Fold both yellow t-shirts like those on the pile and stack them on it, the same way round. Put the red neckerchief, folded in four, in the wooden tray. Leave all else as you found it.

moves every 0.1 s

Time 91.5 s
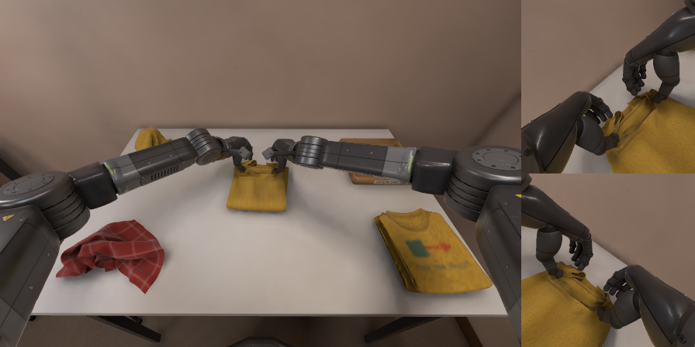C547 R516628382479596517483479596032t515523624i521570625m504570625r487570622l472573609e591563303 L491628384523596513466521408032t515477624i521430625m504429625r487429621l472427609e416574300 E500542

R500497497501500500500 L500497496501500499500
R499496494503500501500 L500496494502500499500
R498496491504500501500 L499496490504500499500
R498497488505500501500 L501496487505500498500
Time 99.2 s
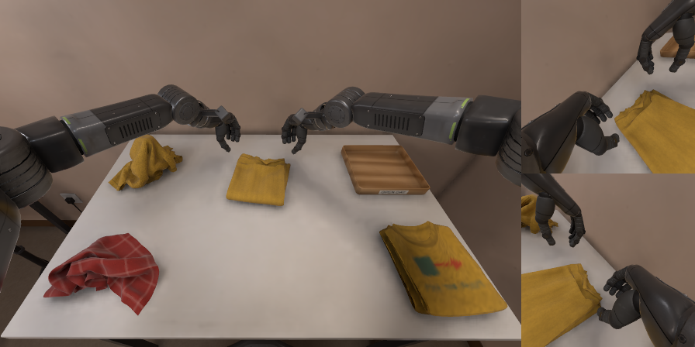C547 R526607382480598501458491590032t515523624i521570625m504570625r487571622l472573609e595542300 L481608384519598501458509410032t515477624i521430625m504429625r487429621l472427609e412554301 E500542

hold
hold
hold
hold
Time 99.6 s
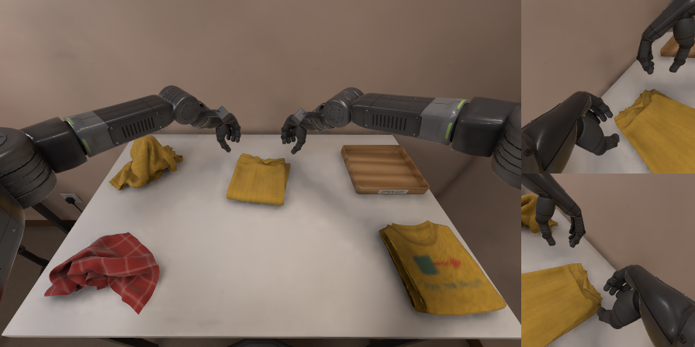C547 R526608382480598500458491590032t515523624i521570625m504570625r487571622l472573609e594543301 L481608385519598500458508410032t515477624i521430625m504429625r487429621l472427609e413554301 E500542

hold
hold
R499499497500497499500t500497500i500503500m500503500r500503500l500503500 L497498497
R499499495500494499500t500496500i500504500m500504500r500504500l500504500 L494497495500500501500
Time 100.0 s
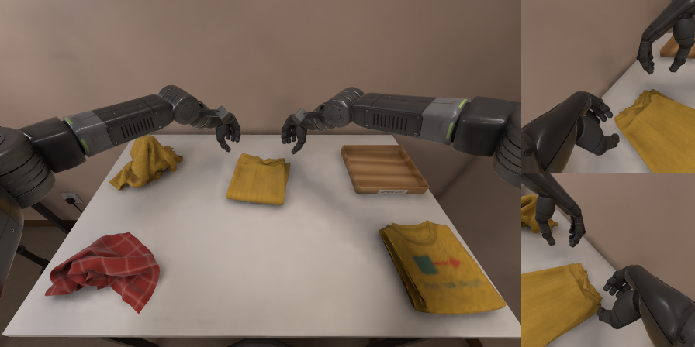C547 R526608383480598501458491590032t515523624i521570625m504570625r487571622l472573609e595543301 L481608385519598501458509410032t515477624i521430625m504429625r487429621l472427609e412554302 E500542

R498499492500491498500 L489495493
R497499489501488497500 L485494490500501502500
R496499486501484496500 L481493487500501502500
R496498485501482495500 L480493486500501503500
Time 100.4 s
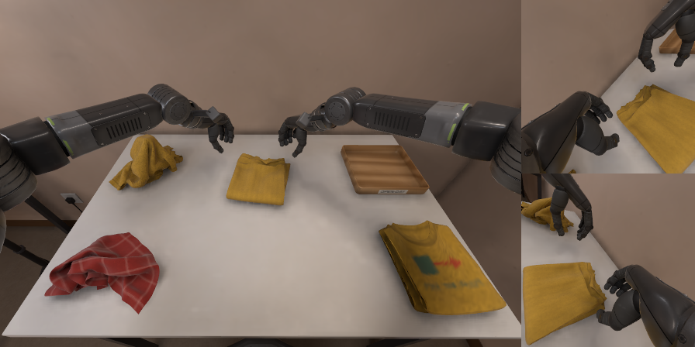C547 R525608379485599499443492582040t515519624i521574625m504574625r487574622l472577609e596546301 L475606381516599501457508410032t515477624i521430625m504429625r487429621l472427609e407553299 E500542

R495499485500481495500 L479492486500501503500
R495499486500481495500 L479492486500502503500
R495499486500481495500 L480493486500502502500
R494499486501481495500e494503503 L481494486500501503500
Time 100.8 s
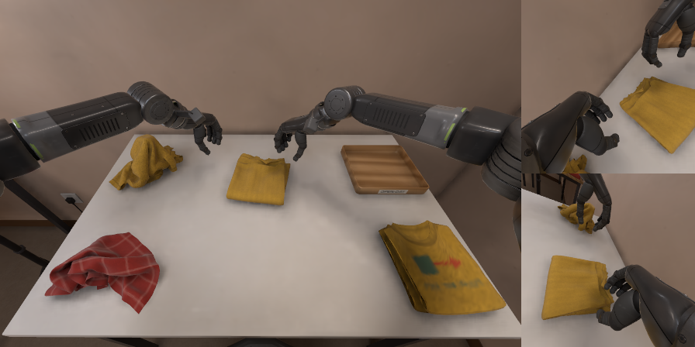C547 R524608374492600496425496566040t515519624i521574625m504574625r487574622l472577609e596549301 L467604377513599501455507411032t515477624i521430625m504429625r487429621l472427609e399551294 E500542

R494499486501482495500 L481493486500501503500
R495499487500482495500 L481493486500501503500
R494499488500481495500 L482493486499501502500e488494490
R494499488500481496500 L483494487499501503500e489494490
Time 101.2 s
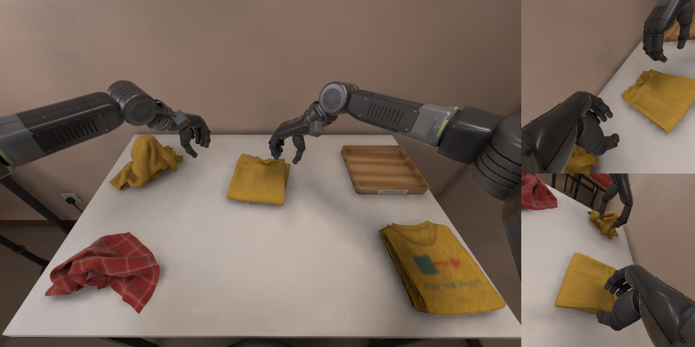C547 R522608368501600496409502541040t515519624i521574625m504574625r487574622l472577609e593550303 L459601371509600501454505411032t515477624i521430625m504429625r487429621l472427609e393549289 E500542

R494499488500481495500 L483494487500502503500e488495488
R494498488501481495500 L483494487500502503500
R493498489501482495500 L484495487500501503500
R494500490500482495500 L485496487500501503500
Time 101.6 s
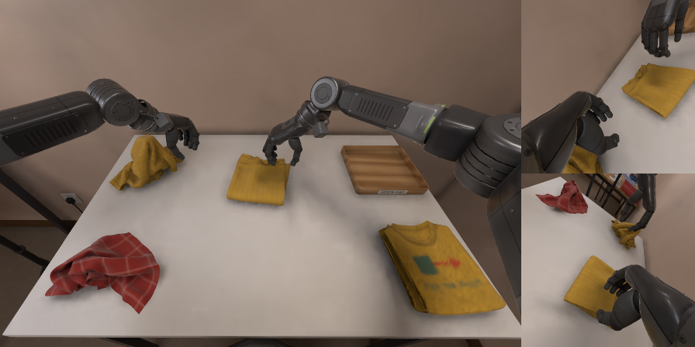C547 R519608364508600498402509516040t515519624i521574625m504574625r487574622l472577609e589551305 L452600366505600500452503412032t515477624i521430625m504429625r487429621l472427609e388548284 E500542

R494500491500481495500 L486495487500501503500
R494499491500481496500 L486495487500501503500
R494499491501481496500e484498505 L486496488
R493499491501481496500e482497505 L487496488500501502500
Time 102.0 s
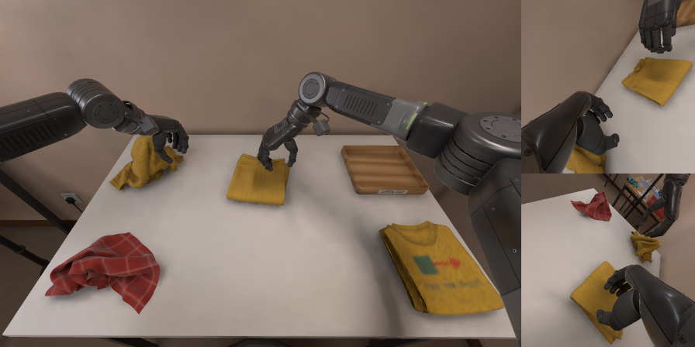C547 R517608361515599502402515490040t515519624i521574625m504574625r487574622l472577609e583551307 L445598361501600501451501413032t515477624i521430625m504429625r487429621l472427609e384547279 E500542

R493499493501482496500 L488496488
R492499493501481498500 L489496488499499501500
R492501492502481498500 L489497488
R492501492502481498500 L490497489500499500500
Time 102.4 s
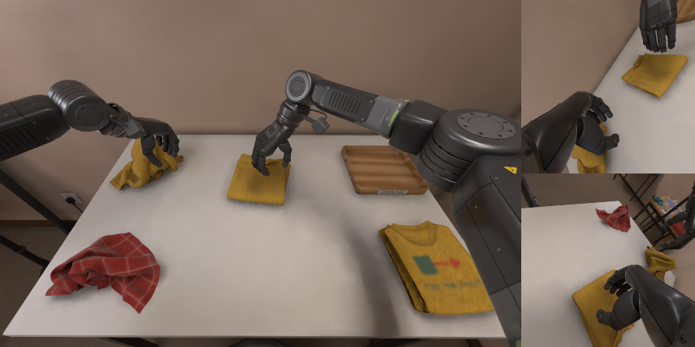C547 R514608359517598507407519467040t515519624i521574625m504574625r487574622l472577609e576551308 L441598358500600500451500413032t515477624i521430625m504429625r487429621l472427609e381547274 E500542

R491501493502481498500 L489497490500499500500
R490501493502481499500 L490497490500499500500
R489502493502481499500 L491496491500498500500
R489503493501481498500e479499502 L491497490
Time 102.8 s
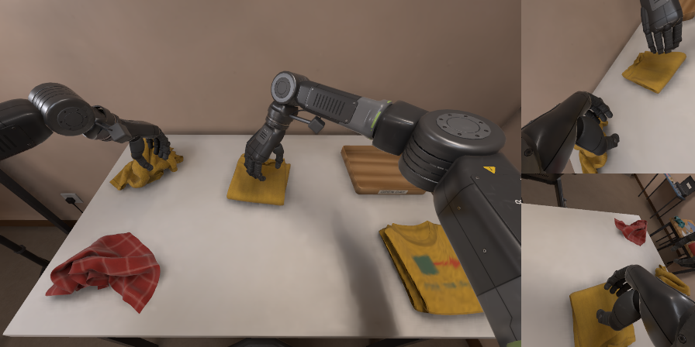C547 R510609357517598515420522444040t515519624i521574625m504574625r487574622l472577609e570552309 L436597354500600500452500412032t515477624i521430625m504429625r487429621l472427609e378547269 E500542

R489504494501481498500 L491497490
R490503494502481498500 L490497490500499500500
R491505494502481499500 L492497490500498500500
R491505494502481499500 L492497489
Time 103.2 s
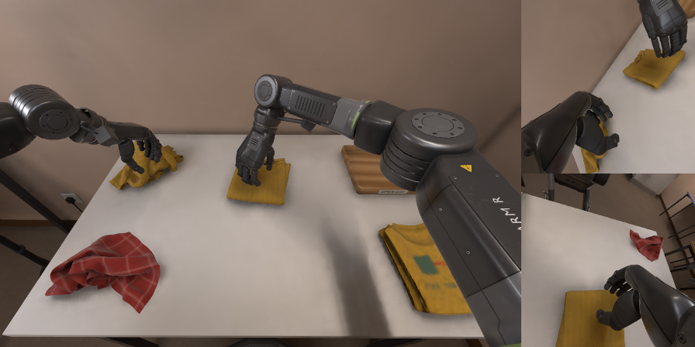C547 R505611354514597522441525424040t515519624i521574625m504574625r487574622l472577609e563552310 L432596350500600500455500411032t515477624i521430625m504429625r487429621l472427609e375548264 E500542

R492506495502481498500 L492498489
R493507496502481498500 L491498488500499500500
R494508496501481498500 L491498488500498500500
R495509497501481498500 L491498487
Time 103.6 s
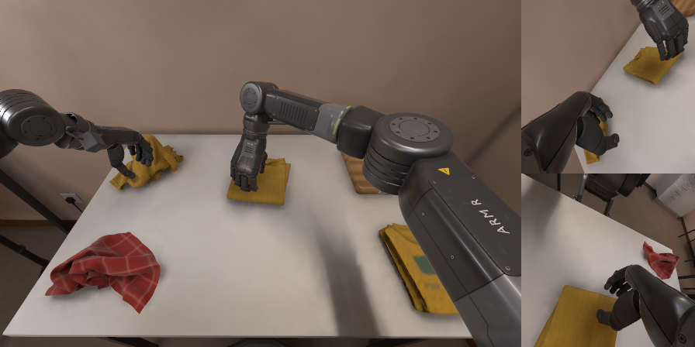C547 R501614353509596527464528411040t515519624i521574625m504574625r487574622l472577609e556554310 L428596345500600500456500410032t515477624i521430625m504429625r487429621l472427609e373548259 E500542

R497509497502481498500 L491498486500499501500
R499510498502482499500 L491498484
R500516501501488500500 L491498483500499500500
R501521504 L492499483
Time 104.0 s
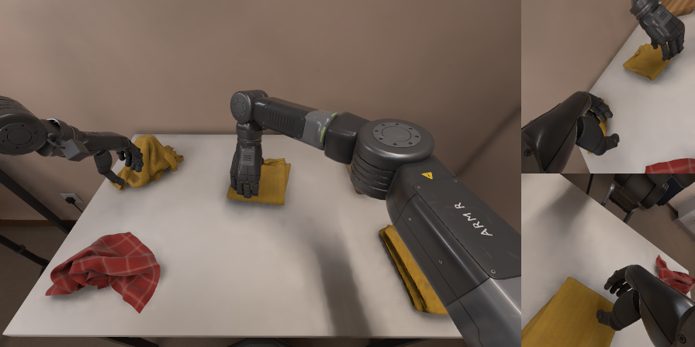C547 R500619353504595530486530406040t515519624i521574625m504574625r487574622l472577609e551556310 L424595340500600501457500410032t515477624i521430625m504429625r487429621l472427609e370549252 E500542

R501522505 L494499486
R501517505501500500500 L496499489
R501509502
L500499497
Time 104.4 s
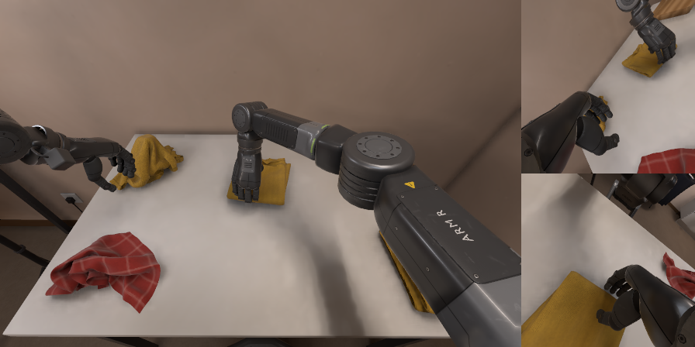C547 R500627355504595531487531406040t515519624i521574625m504574625r487574622l472577609e548561309 L422595335500600500458500409032t515477624i521430625m504429625r487429621l472427609e369550248 E500542

hold
R501499499
hold
R501501499
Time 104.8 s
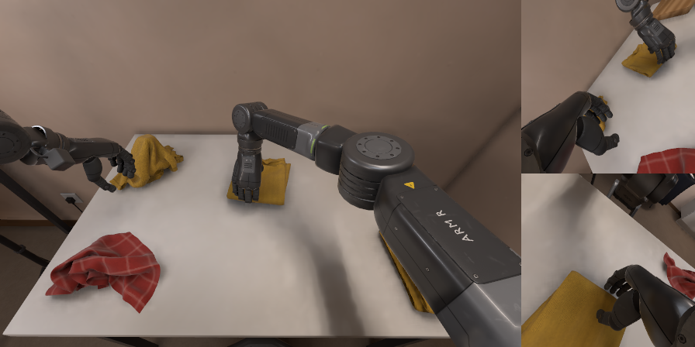C547 R500627355504595531487531406040t515519624i521574625m504574625r487574622l472577609e548561309 L422596335500600500458500409032t515477624i521430625m504429625r487429621l472427609e369550248 E500542

R501505498
R501509498
R501510499
R502509499
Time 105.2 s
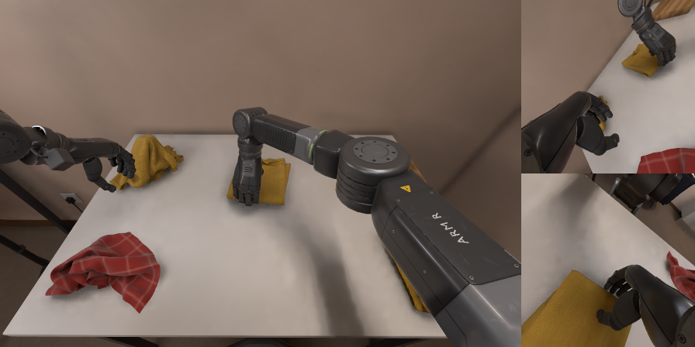C547 R500631355504595531487531406040t515519624i521574625m504574625r487574622l472577609e547563309 L422596335500600500458500409032t515477624i521430625m504429625r487429621l472427609e369550248 E500542

R502509499500500500500
R502509498
R501510498
R501507499
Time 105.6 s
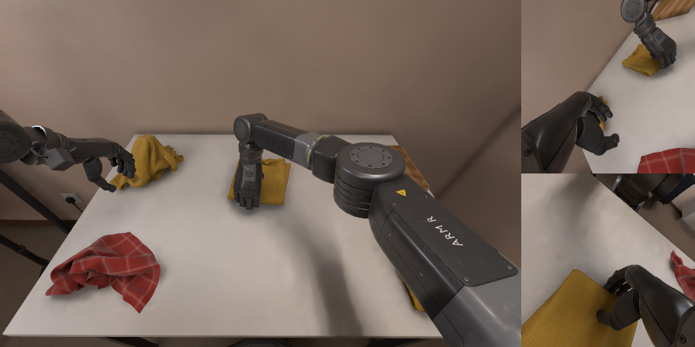C547 R500635355504595530487531406040t515519624i521574625m504574625r487574622l472577609e547565308 L422596335500600500458500409032t515477624i521430625m504429625r487429621l472427609e369550248 E500542

R501503499
hold
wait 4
R502499499i500500501
hold
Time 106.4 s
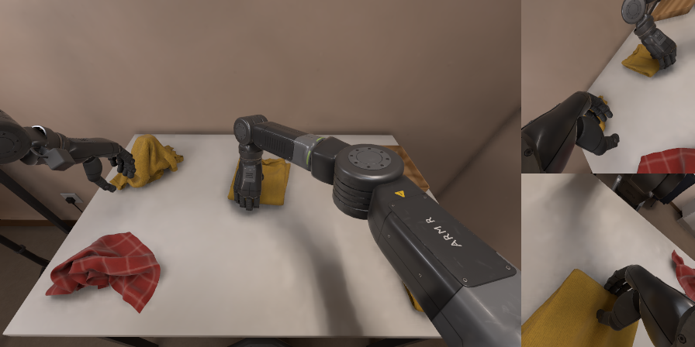C547 R500636355504595530487531406040t515519624i521574625m504574625r487574622l472577609e547566308 L422596335500600500458500409032t515477624i521430625m504429625r487429621l472427609e369550248 E500542

hold
hold
R501500500502500500500t500503500i500496500m500498500r500497500l500497500
R501501500503500499500t500505500i500493499m500495500r500494500l500495500
R502501501504500499500
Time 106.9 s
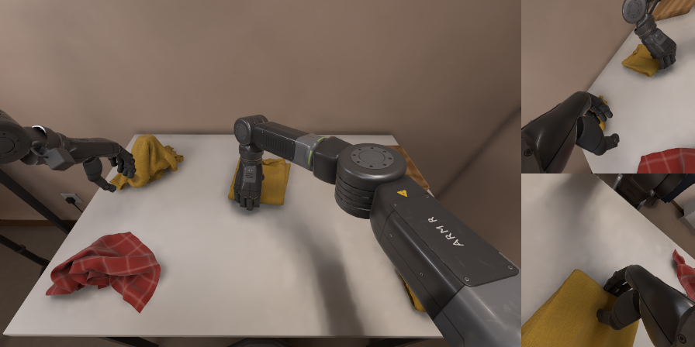C547 R501636355505595532487533406035t515521624i521570626m504572625r487572622l472574609e548566308 L422596335500600500458500409032t515477624i521430625m504429625r487429621l472427609e369550248 E500542

R501500500505500500500t500504500i500494500m500495500r500494500l500495500e507504501
R501499501505500500500t500504500m500495500r500494500l500495500e508505500
R501500500504500500500i500496500r500494500l500495500e506505500
R501500500504500499500t500504500i500494500m500495500r500494500l500495500
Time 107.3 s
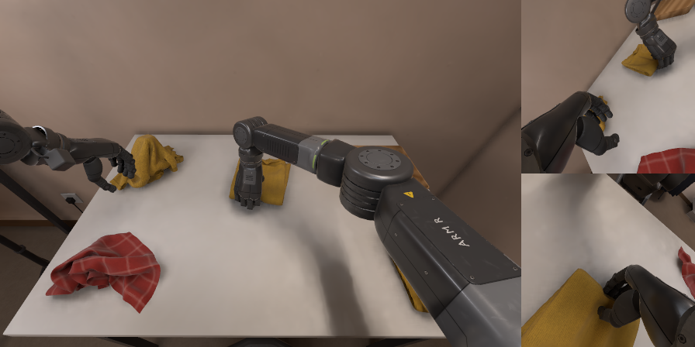C547 R501636356505593537487538408025t515525624i521565626m504567625r487565622l472569609e550567308 L422596336500600500458500409032t515477624i521430625m504429625r487429621l472427609e369550248 E500542

R501500501505500499500t500504500i500495500m500495500r500494500l500495500 L501498499
R501499501505500500500t500504500i500495500r500494500l500494500
R501500501504500500500t500505500i500494500m500495500r500494500l501494500
R501500500504500500500t500505500i500494500m500495500r500494499l501494500
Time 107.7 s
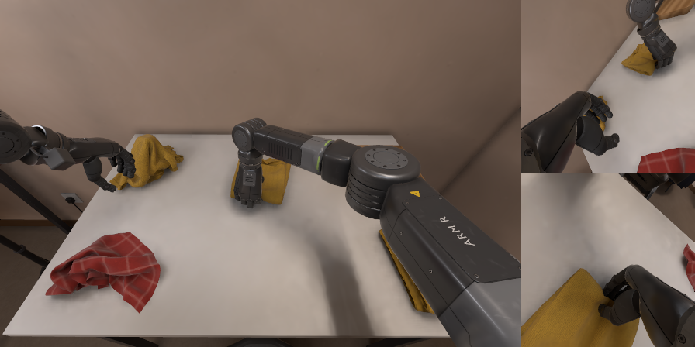C547 R501636357506590543487544411015t515530624i521558626m504561625r487558622l472561609e553567309 L422595335500600500458500409032t515477624i521430625m504429625r487429621l472427609e369550248 E500542

R501500500504500499500t500505500i500494500m500495500r500494499l500494500
R501500500505500499500t500506500i500493499m500495500r500494500l500495500
R501500501504500499500t500507500i500492499m500495500r500495500l500495500
Rt500508499i500492498m500495500r500495500l500494500
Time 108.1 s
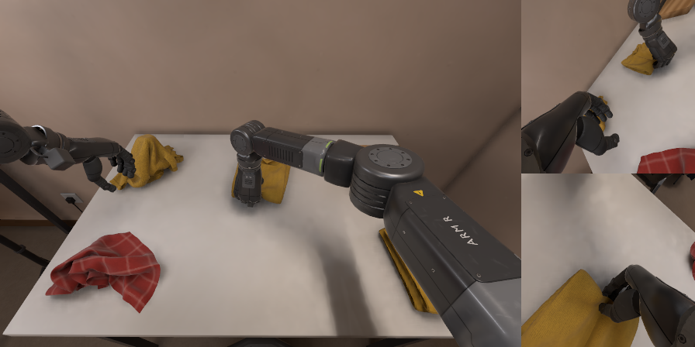C547 R501637357507587548488549414008t515532625i521554626m504556626r487551622l472555609e555567309 L422595335500600500458500409032t515477624i521430625m504429625r487429621l472427609e369550248 E500542

Rt500505499m500494500l500494500
Rm500494500
Rm500494500
Rt502523493i498491496m500496497
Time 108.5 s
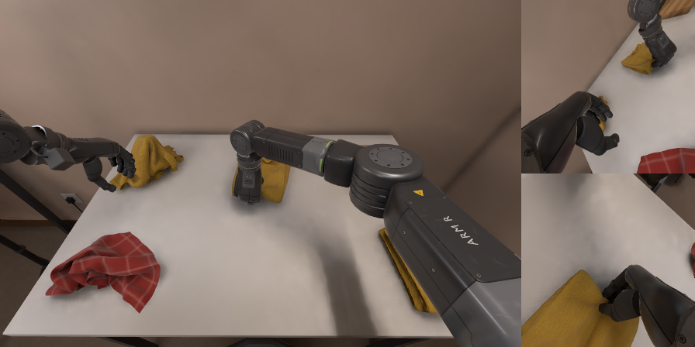C547 R501636358507587549488550414004t514531626i522550626m504550626r487548622l472549609e554567309 L422595335500600500458500409032t515477624i521430625m504429625r487429621l472427609e369550248 E500542

Rt505538484i498483492m501493494
Rt507548474i497477488m501490492
hold
Rt507545475i498475487
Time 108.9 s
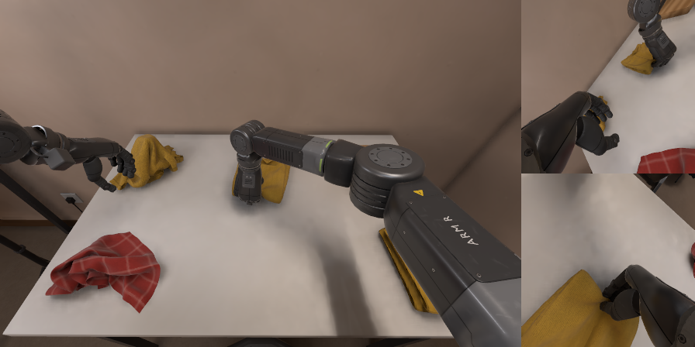C547 R501636358507587549488550414000t514536625i521551626m502550625r487547622l472549609e554567309 L422595335500600500458500409032t515477624i521430625m504429625r487429621l472427609e369550248 E500542

Rm503489494
hold
hold
R501497499i496474487
R502493499
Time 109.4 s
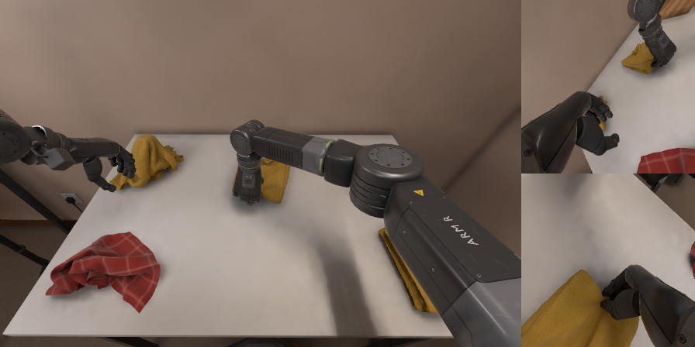C547 R501636358507587549488550414000t515539624i522552626m503550625r487547622l472549609e555566309 L422595335500600500458500409032t515477624i521430625m504429625r487429621l472427609e369550248 E500542

R502488500
R501483501
R500479501t506540477
R501477501
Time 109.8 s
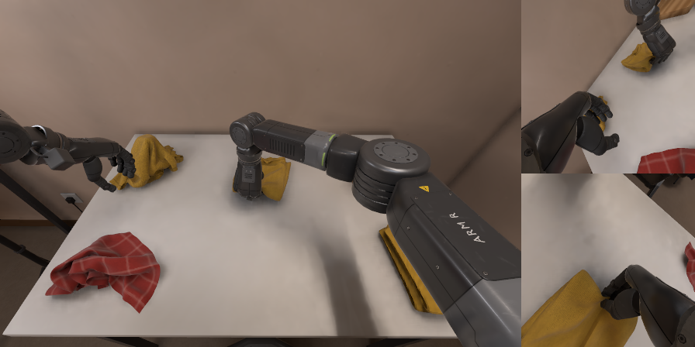C547 R501630358507587549488550414000t515539624i522552626m503550625r487547622l472549609e555564309 L422595335500600500458500409032t515477624i521430625m504429625r487429621l472427609e369550248 E500542

R501478500
R501480500
R501485500
R501489500
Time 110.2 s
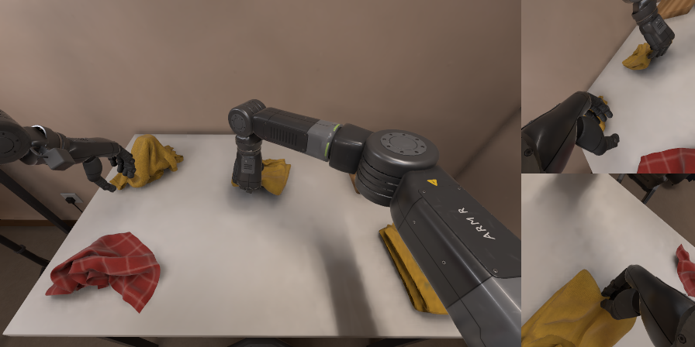C547 R501623359507587549488550414000t515539624i522552626m503550625r487547622l472549609e556560310 L422595335500600500458500409032t515477624i521430625m504429625r487429621l472427609e369550248 E500542

R501494500
hold
hold
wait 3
R501495500
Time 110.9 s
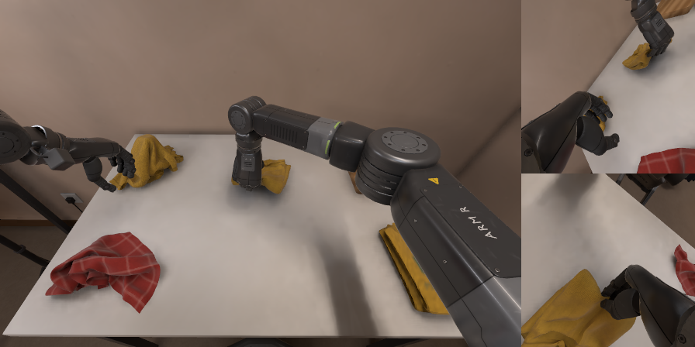C547 R501622359507587549488550414000t515539624i522552626m503550625r487547622l472549609e556559310 L422595335500600500458500409032t515477624i521430625m504429625r487429621l472427609e369550248 E500542

R501491501
R501486503
R501483503
R502479504
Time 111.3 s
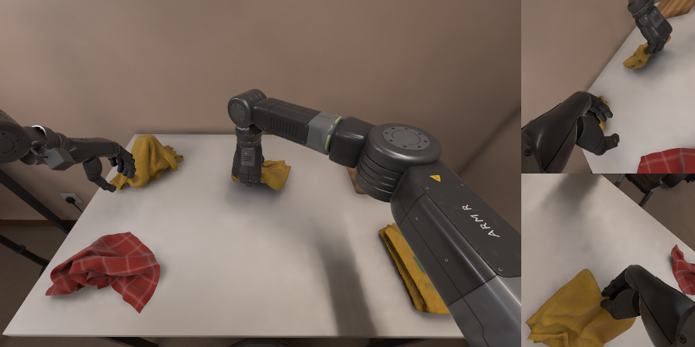C547 R501617360507587549488549414000t515539624i522552626m503550625r487547622l472549609e555557310 L422595335500600500458500409032t515477624i521430625m504429625r487429621l472427609e369550248 E500542

R502476504e496485500
R502475503
R502475502
R502476501
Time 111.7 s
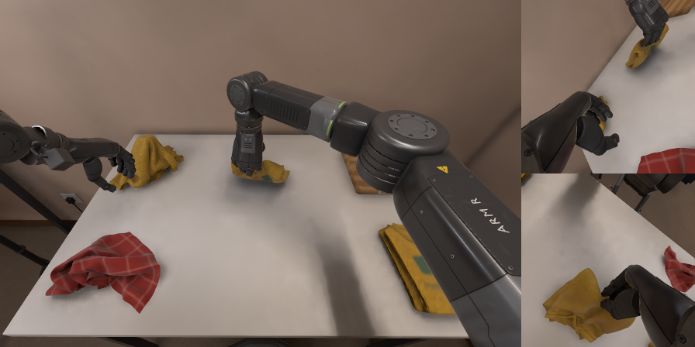C547 R501609362507587549488550414000t515539624i522552626m503550625r487547622l472549609e554552310 L422595335500600500458500409032t515477624i521430625m504429625r487429621l472427609e369550248 E500542

R503475501500502500500
R503475500499504501500
R503475499497506501500
R503474498497507501500
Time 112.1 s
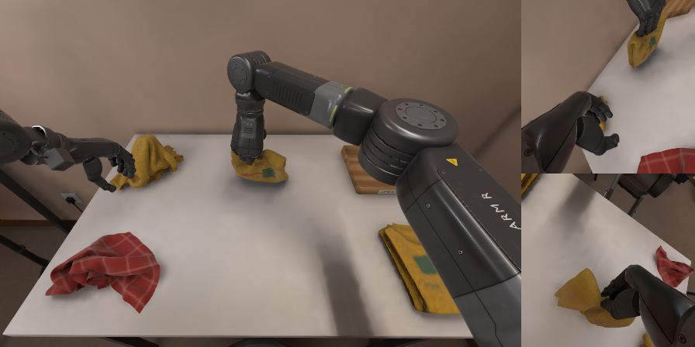C547 R502598363509588547484548414000t514539624i522552626m503550625r487547622l472549609e554547310 L422595335500600500458500409032t515477624i521430625m504429625r487429621l472427609e369550248 E500542

R503475497497507501500
R503474497497507501500
R504475497497506501500
R504477496497506500500
